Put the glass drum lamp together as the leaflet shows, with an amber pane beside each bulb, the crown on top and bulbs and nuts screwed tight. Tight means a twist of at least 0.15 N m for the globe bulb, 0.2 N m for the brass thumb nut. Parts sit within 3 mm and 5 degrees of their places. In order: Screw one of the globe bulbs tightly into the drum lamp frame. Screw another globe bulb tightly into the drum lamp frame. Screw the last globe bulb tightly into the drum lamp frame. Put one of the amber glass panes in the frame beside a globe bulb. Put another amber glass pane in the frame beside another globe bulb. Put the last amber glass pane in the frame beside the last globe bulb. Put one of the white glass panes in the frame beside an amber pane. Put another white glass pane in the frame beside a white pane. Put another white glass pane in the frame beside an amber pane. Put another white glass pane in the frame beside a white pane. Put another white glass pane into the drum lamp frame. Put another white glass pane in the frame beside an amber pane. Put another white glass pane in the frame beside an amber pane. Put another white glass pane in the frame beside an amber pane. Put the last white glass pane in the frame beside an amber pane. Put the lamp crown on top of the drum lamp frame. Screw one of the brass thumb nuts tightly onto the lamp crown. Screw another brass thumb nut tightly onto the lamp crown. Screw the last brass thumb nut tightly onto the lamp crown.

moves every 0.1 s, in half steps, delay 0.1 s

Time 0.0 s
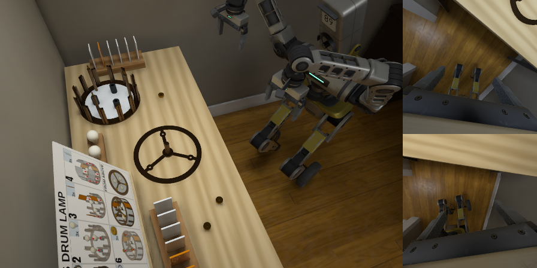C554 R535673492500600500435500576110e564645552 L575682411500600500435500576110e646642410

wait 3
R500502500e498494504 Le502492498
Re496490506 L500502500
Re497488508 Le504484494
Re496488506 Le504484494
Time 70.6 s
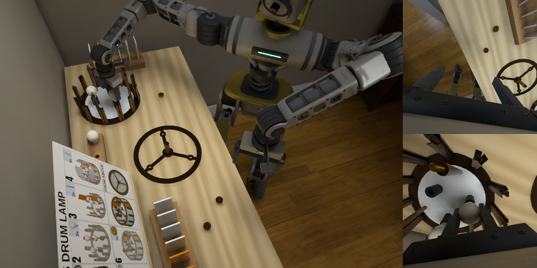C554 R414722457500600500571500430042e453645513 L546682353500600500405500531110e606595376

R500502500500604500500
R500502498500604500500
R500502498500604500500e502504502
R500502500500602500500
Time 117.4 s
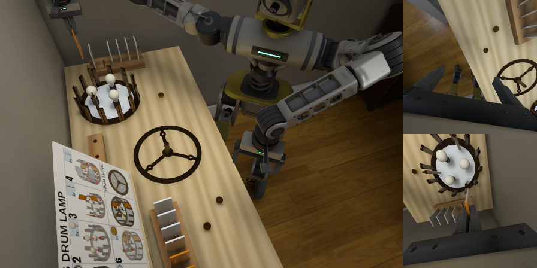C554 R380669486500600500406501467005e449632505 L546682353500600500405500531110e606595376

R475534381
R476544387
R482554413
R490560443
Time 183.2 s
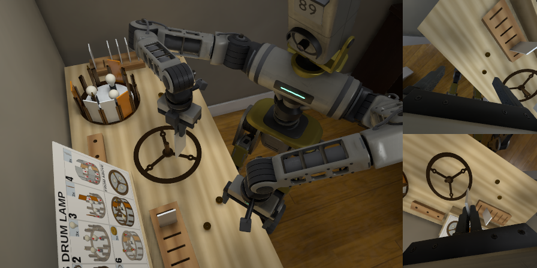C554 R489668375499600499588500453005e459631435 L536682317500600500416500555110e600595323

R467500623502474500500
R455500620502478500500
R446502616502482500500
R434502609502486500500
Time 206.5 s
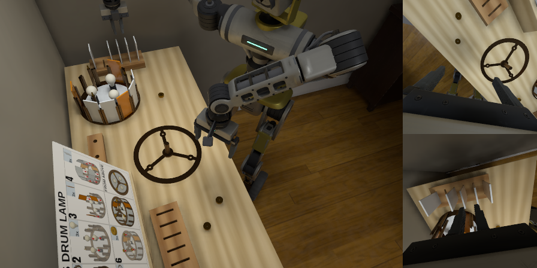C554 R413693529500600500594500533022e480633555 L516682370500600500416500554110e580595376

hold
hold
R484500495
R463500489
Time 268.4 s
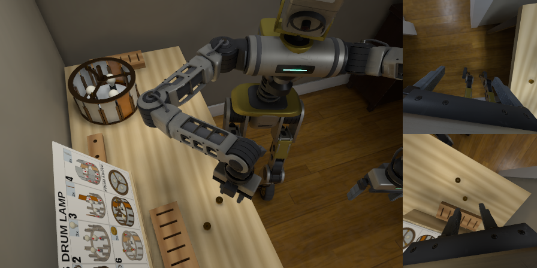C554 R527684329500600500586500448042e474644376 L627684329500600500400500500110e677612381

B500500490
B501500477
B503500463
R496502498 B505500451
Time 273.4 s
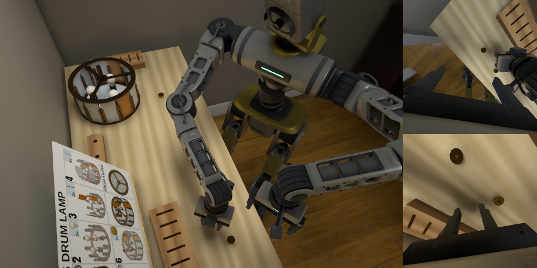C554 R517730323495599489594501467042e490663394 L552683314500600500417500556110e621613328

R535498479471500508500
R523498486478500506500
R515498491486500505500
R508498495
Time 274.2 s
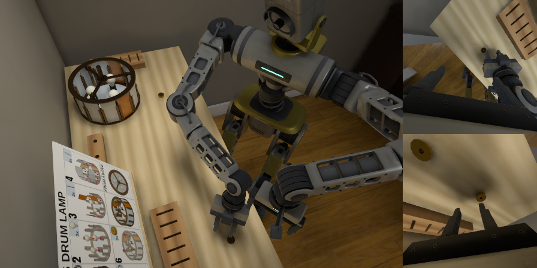C554 R525729318488593464594500466042e490664394 L552683314500600500417500556110e621612328

hold
hold
R504500498502490500500 L511500491500498500500
R512500493502478500500 L525500482500494500500
R521500488500460500500 L544500471500488500500
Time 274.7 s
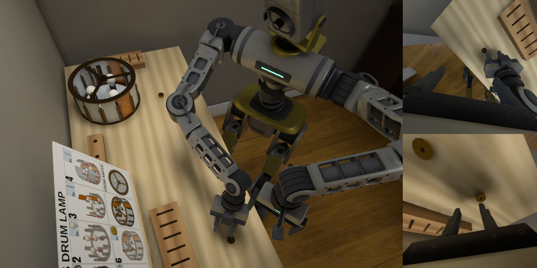C554 R526729318490593465596500471042e490664394 L554683313500600500416500555110e622613328

R527500486500448500500 L555500462500486500500e550526498
R523500486500450500500 L555500462500486500500
R521500488500456500500 L548502466500488500500
R516500493498468500500 L532500478500492500500
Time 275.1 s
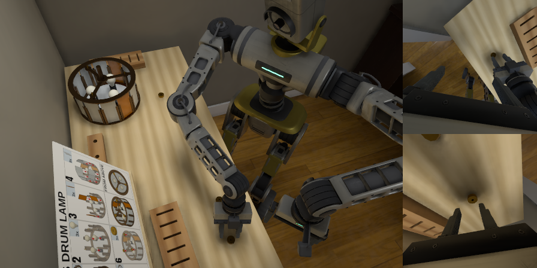C554 R531729315502593463600500505042e490664394 L565683305500600501411499546110e631617328

R510500495498482500500 L519498487
R504500498500492500500 L510498493
hold
hold
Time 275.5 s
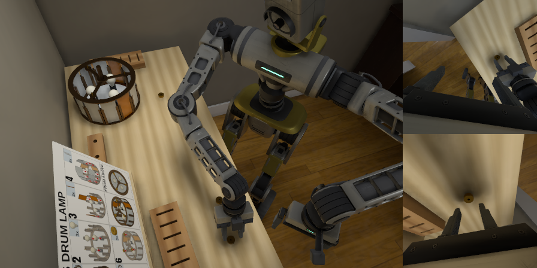C554 R533729314507593464598500518042e491664393 L568683303500600501410499544110e635618328

hold
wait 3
R500516500
R500530500498500500500
R502538500
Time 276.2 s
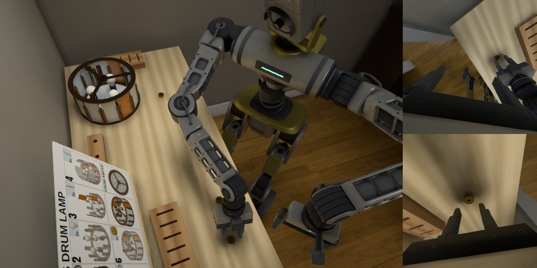C554 R533732314507593463598500518042e491665393 L568683303500600500410499544110e635618328

R502540502
R500532500
R500520500
R500510500
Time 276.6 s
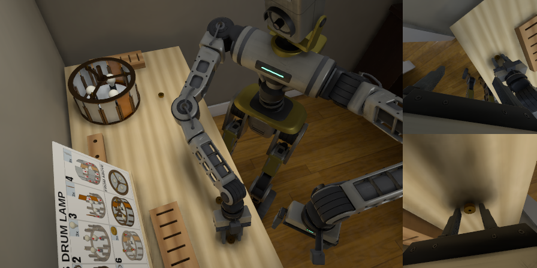C554 R533739314506593463598500518042e493669394 L568683303500600500410499544110e635618328

hold
R500500500
R500500500500500498460
R500500500500500498460
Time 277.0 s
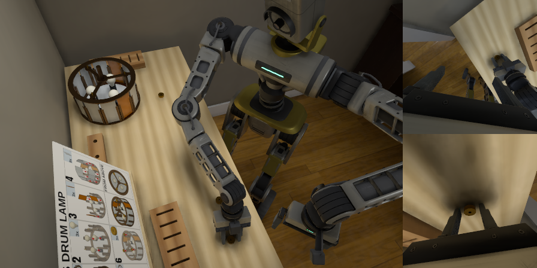C554 R533740314507593463598500518041e494669394 L568683303500600500410499544110e635618328

R500500500500500500473
hold
hold
hold
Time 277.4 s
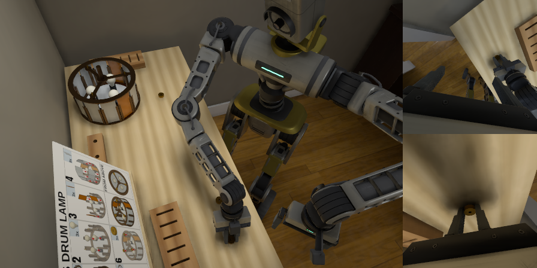C554 R533740314507593463598500518025e494669394 L568683303500600500410499544110e635618328

R500478500
R496454502
R489432509500498500500 L500500500
R479422520502496500500
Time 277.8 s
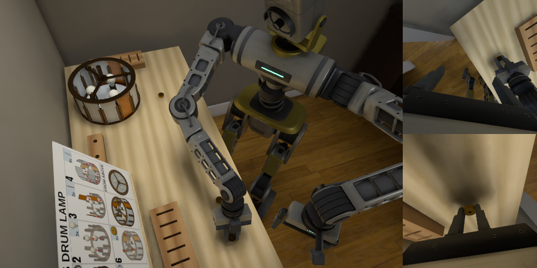C554 R532733314507592463598500518025e492667394 L568683303500600500410499544110e635618328

R463420537502492500500
R444424554502488500500
R427436570504486502500
R418446578504484502500
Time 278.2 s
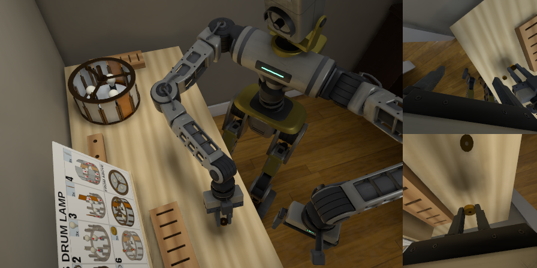C554 R523716323509593464597500525025e478658400 L568683303500600501410499544110e635618328

R414452583504482500500
R412454585502482500500
R412456585502482502500
R412458585504482502500
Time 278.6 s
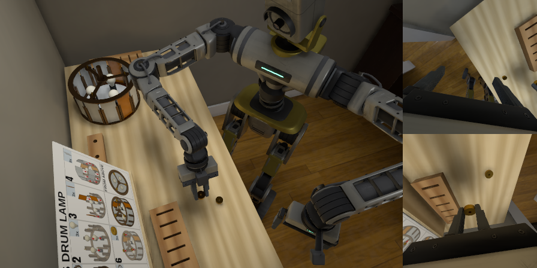C554 R504706341513593466593501537025e460652417 L568683303500600501410499544110e635618328

R410462585504482500500e453472604
R410468585502480500500
R408472587502480500500
R408478589502482500500
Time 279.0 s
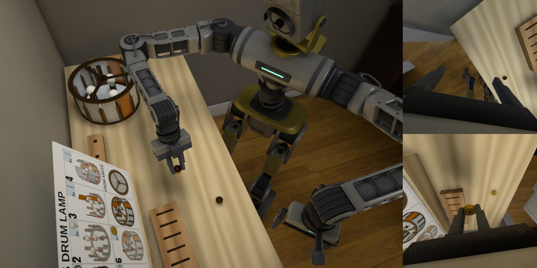C554 R485698360517594470587501549025e450647440 L568683303500600501410499544110e635618328

R406486589502482500500
R406490589502480500500
R406496589502480500500
R406500589500482500500
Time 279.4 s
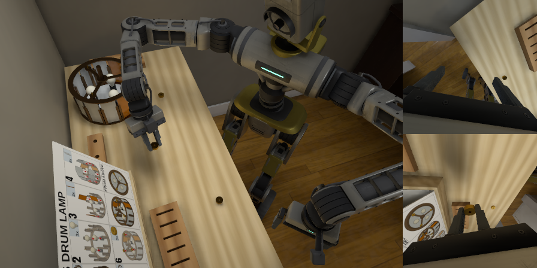C554 R465694379521594473579500561025e447646463 L568683303500600500410499544110e635618328

R406500589500482500500
R406500589500480500500
R408500589502480500500
R408500587500482498500
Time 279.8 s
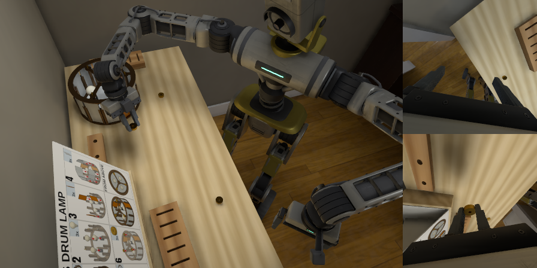C554 R445695399525594476570500572025e451645480 L568683303500600500410499544110e635618328

R406500587500482498500
R406502589500480500500
R408500589500480500500
R408500589500480500500e496496494
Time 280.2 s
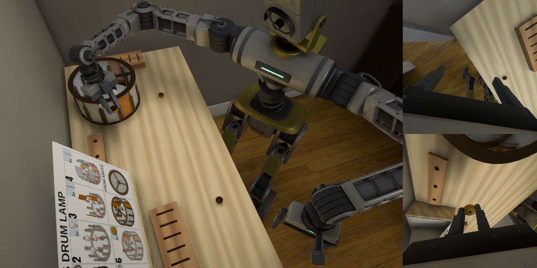C554 R425695418529593479559499581025e453645486 L568683303500600500410499544110e635618328

R408500587500480500500e491494483
R408500583498482500500
R421504572500484500500
R438510557500486500500
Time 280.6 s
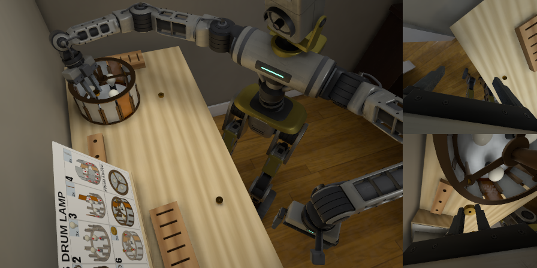C554 R406694437533593482548500588025e451644482 L568683303500600500410499544110e635618328

R464518533
R485522513
R496516502
hold
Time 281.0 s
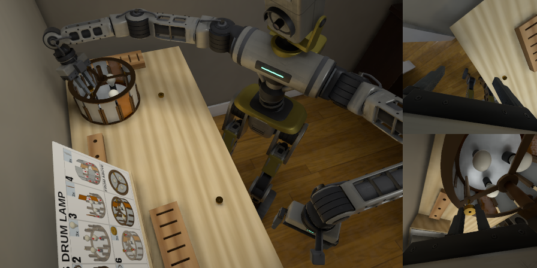C554 R399698443534593483543500590025e449645475 L568683303500600500410499544110e635618328

hold
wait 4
R500502500
R500506500
R500510500
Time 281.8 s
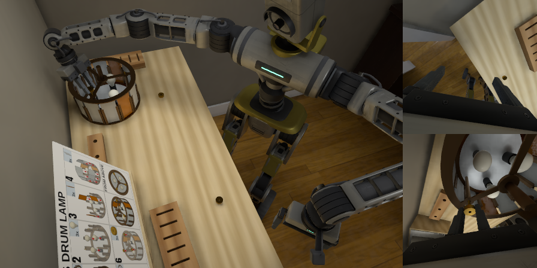C554 R399699443534593484543500590025e449645474 L568683303500600500410499544110e635618328

R500510500
R500510500
R502510500
R502514500
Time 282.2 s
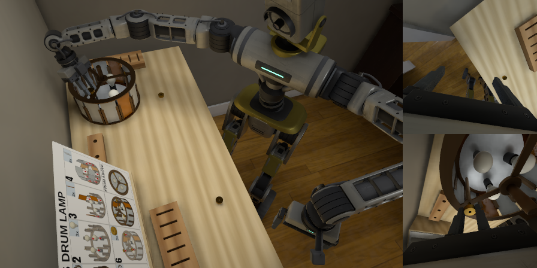C554 R399700443534593483543500590025e449646474 L568683303500600500410499544110e635618328

R500500500
R498490500
hold
hold
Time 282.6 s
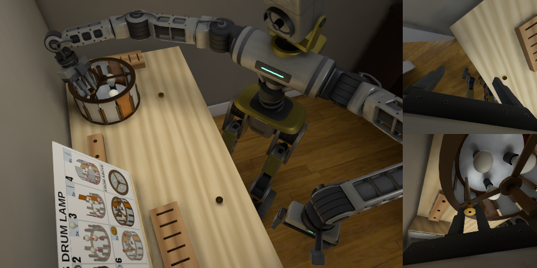C554 R399701443534593484543500590025e449646474 L568683303500600500410499544110e635618328

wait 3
R500504500
R500508500
R500512500
R500510500
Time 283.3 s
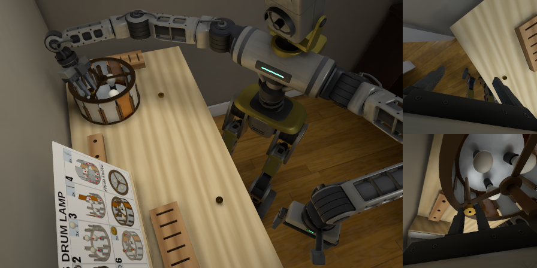C554 R399701443534593484543500590025e449646474 L568683303500600500410499544110e635618328

R500508500
R500508500
R500508500
R500510500
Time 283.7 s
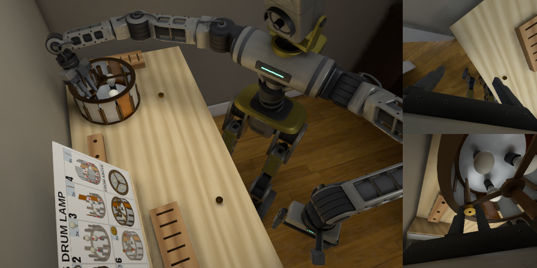C554 R400703443534593484543500590025e449647474 L568683303500600500410499544110e635618328

R500512500
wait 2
R500506500502500500516
R500502500
R500498500
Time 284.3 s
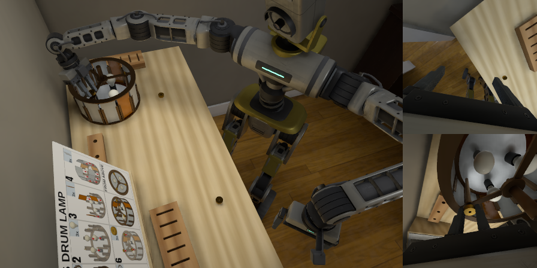C554 R399703443534593484544500590041e449647474 L568683303500600500410499544110e635618328

R500494500500498502500
R500498500503492514500
R498500500506484528500
R498502502509462537500
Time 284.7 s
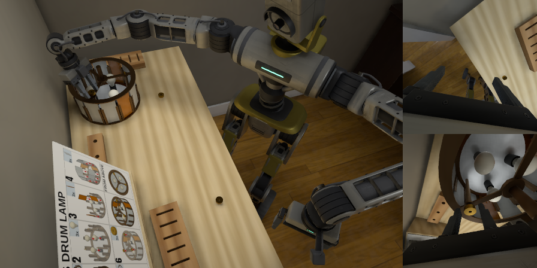C554 R399703443530594486541500591041e450646477 L568683302500600500410499544110e635618328

R498502502507440542500
R498502500506434534500
R498502500506440524500
R500502500503456514500
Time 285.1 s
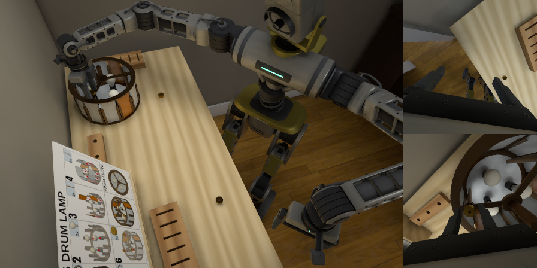C554 R399703443506600498504502600041e453644487 L568683303500600500410499544110e635618328

R500500502502472506460
R500500500
R500502498500496500500
hold
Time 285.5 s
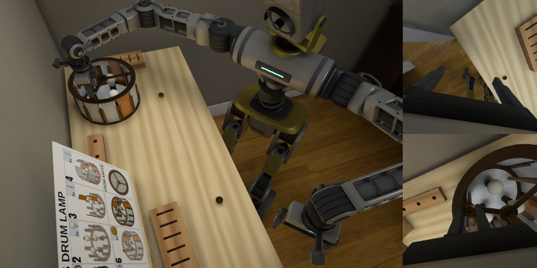C554 R399703443500600501480499598025e454644489 L568683303500600500410499544110e635618328

hold
hold
R500502500500544500500
R500502500500588500500
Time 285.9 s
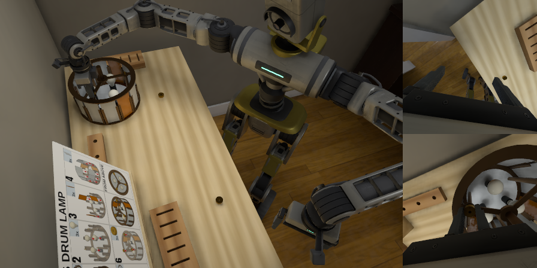C554 R399703443500600501484499599025e454644489 L568683303500600500410499544110e635618328

R500502500500604500500
R500502500500606500500
R500502500500606500500
R500502500500606500500
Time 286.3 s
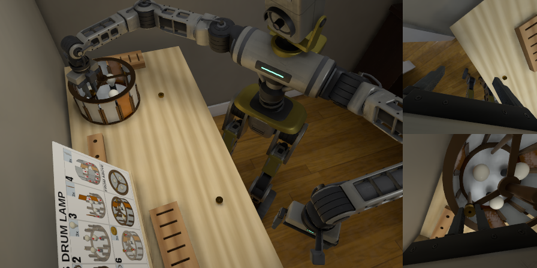C554 R399703443500600501557499582025e454644489 L568683303500600500410499544110e635618328

R500502500500604500500
R500502500500604502500
R500502500500606502500
R500502500500606502500
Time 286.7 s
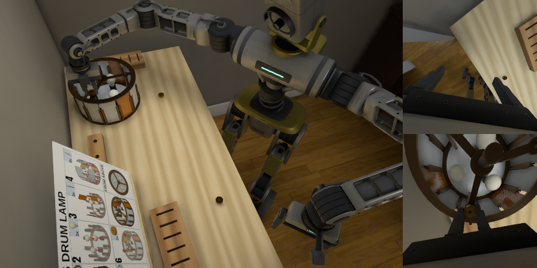C554 R399703443500600501598500518025e454645489 L568683303500600500410499544110e635618328

R500502500500606502500
R500502500500604502500
R500502500500604502500
R500502500500606502500
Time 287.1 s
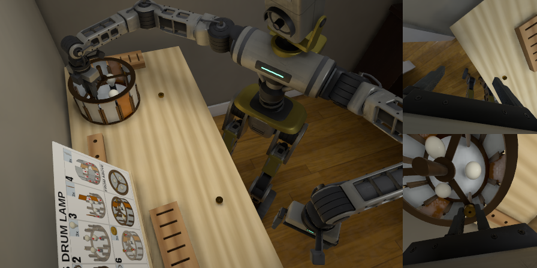C554 R399703443500600500582500443025e454645489 L568683303500600500410499544110e635618328

R500502500500606502500
R500502500500606502500
R500502500500604500500e498494500
R500502500500604500500
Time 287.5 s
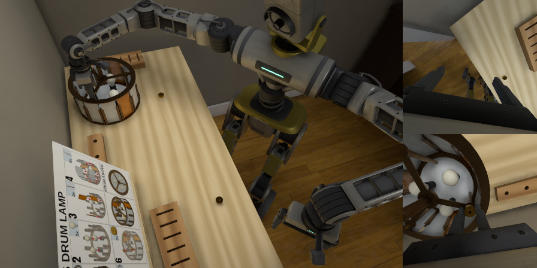C554 R399703443500600500517500401025e454645489 L568683303500600500410499544110e635618328

R500502500500606500500
R500502500500606500500
R500502500500606500500
R500502500500606500500
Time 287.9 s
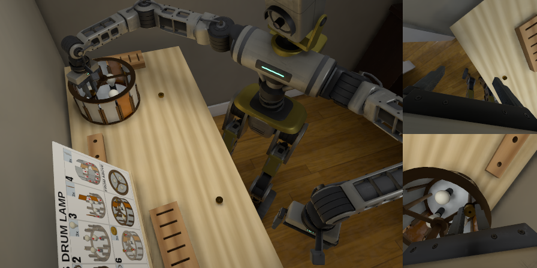C554 R399703443500600500442500418025e454644489 L568683303500600500410500544110e635618328

R500502500500604500500
R500502500500604500500
R500502500500606500500
R500502502500606500500
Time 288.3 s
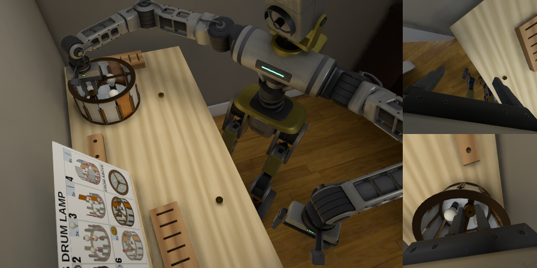C554 R399703443500600500401500483025e454644489 L568683303500600500410499544110e635618328

R500502502500606500500
R500502502500598500500
R500502500500562500500
R500502500500524500511
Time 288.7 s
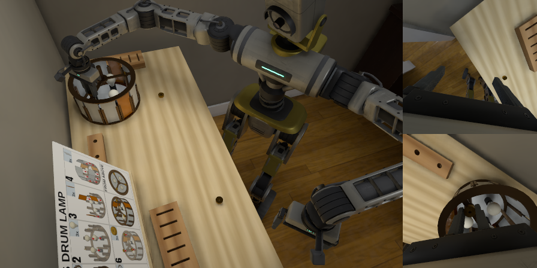C554 R399703443500600500415500553025e454645489 L568683302500600500410499544110e635618328

hold
R500502500500498500500
R500500500500488500500
R500500500500472500500
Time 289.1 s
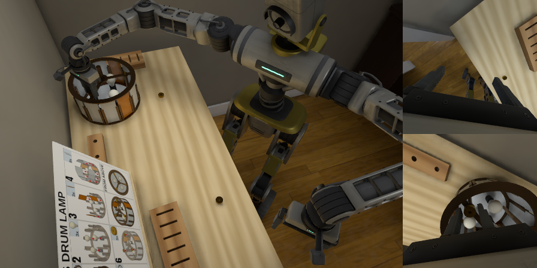C554 R399704443500600500417500556036e454645489 L568683303500600500410499544110e635618328

R500500500500438500500
R498500500500406500500
R500498500500392500500
R500500500500390500500
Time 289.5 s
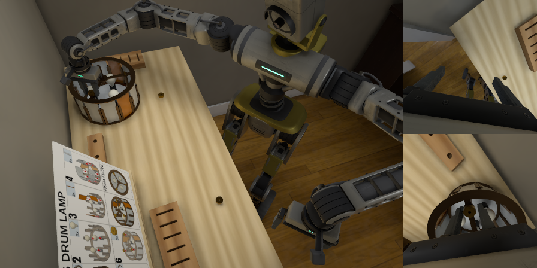C554 R399704443500600500400500506036e454645489 L568683303500600500410499544110e635618328

R500500500500388500500
R500500500500388500500
R500500500500390500500
R500500500500390500500e500492500 Le500500502
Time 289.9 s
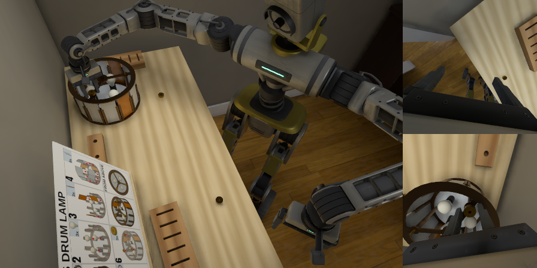C554 R399704443500600500428500431036e454645489 L568683303500600500410499544110e635618328

R500500500500388500500
R498498500500386500500
R500500502500388500500
R500500500500388500500
